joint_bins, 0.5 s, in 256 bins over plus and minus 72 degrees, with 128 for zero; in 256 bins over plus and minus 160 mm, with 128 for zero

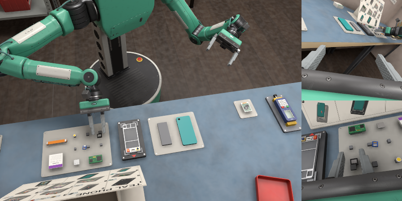R joints 101 77 -105 125 -146 74 85, 598 -455 863, 74 -37 -56, -45 -89 0, 31. L joints 32 22 0 108 -92 79 -15, 615 176 914, 36 -92 -19, -85 -40 34, 110. Torso joints 433. Base. Camera 1087 -582 1755, -45 35 -82, 60 80 2

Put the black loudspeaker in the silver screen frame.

124 128 127 127 124 126 131 58 128 128 128 128 128 128 128 255 128 128 128 128
